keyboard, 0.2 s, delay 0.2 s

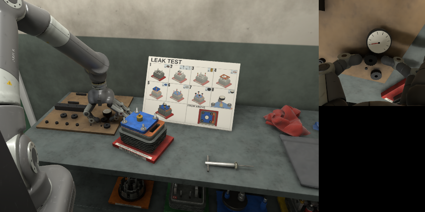R -256 607 870, 0 100 0, 99 0 12, 42, tips 0 -34 158, 30 124 157, 0 31 160, -30 125 157. Base. Camera 622, 0 52 86, 100 0 0

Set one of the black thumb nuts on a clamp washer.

> x14 thumb 0 1 0 middle 0 -3 0
